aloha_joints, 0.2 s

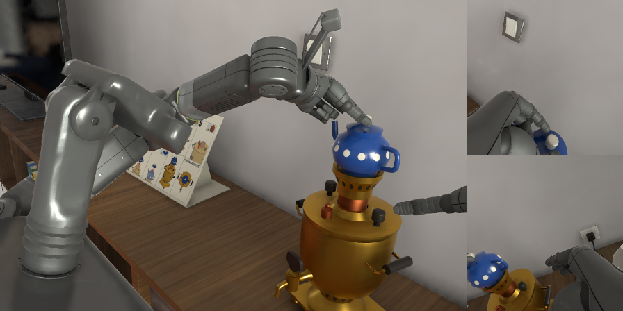R joints 90 66 -16 112 -87 83 -93, 496 -264 405, 24 84 -48, 95 -31 -7, 96, tips 15 -12 123, 21 106 124, 4 106 125, -13 107 122, -28 104 102. L joints 130 8 -67 83 48 -98 131, 632 -54 441, 61 -55 -57, -67 -74 0, 17, tips 15 -24 125, 15 -67 126, 7 -45 65, -10 -42 57, -22 -41 51. Torso joints 106. Camera -2 -432 652, 61 69 -39, 76 -65 4
[2.270, 0.135, -1.175, 1.444, 0.837, -1.704, 2.293, 0.18, 0.015, -0.024, 0.125, 0.015, -0.067, 0.126, 0.007, -0.045, 0.065, -0.010, -0.042, 0.057, -0.022, -0.041, 0.051, 1.570, 1.157, -0.281, 1.963, -1.515, 1.444, -1.628, 1.00, 0.015, -0.012, 0.123, 0.021, 0.106, 0.124, 0.004, 0.106, 0.125, -0.013, 0.107, 0.122, -0.028, 0.104, 0.102, 0.106]

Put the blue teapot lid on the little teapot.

[2.324, 0.183, -1.181, 1.490, 0.904, -1.725, 2.304, 0.30, 0.015, -0.016, 0.125, 0.015, -0.076, 0.126, 0.007, -0.043, 0.072, -0.010, -0.041, 0.061, -0.021, -0.038, 0.056, 1.573, 1.156, -0.281, 1.963, -1.515, 1.445, -1.627, 1.00, 0.015, -0.012, 0.123, 0.021, 0.106, 0.124, 0.004, 0.106, 0.125, -0.013, 0.107, 0.122, -0.028, 0.104, 0.102, 0.106]
